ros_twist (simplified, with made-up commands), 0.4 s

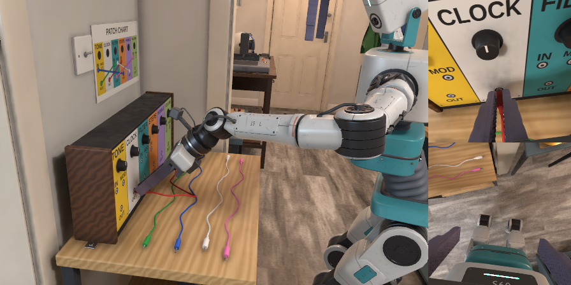R 303 27 427, 0 0 -100, 0 -100 0, 128. L 547 587 71, 66 27 -70, 37 -93 0, 11. Camera 27 1216 499, 43 -83 -35, -88 -47 4

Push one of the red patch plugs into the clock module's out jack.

right_twist: {linear: {x: 0.000, y: 0.000, z: 0.000}, angular: {x: 0.00, y: 0.00, z: 0.00}}
right_gripper: {position: 0.128}
left_twist: {linear: {x: 0.025, y: 0.009, z: 0.005}, angular: {x: 0.00, y: 0.00, z: 0.00}}
left_gripper: {position: 0.000}
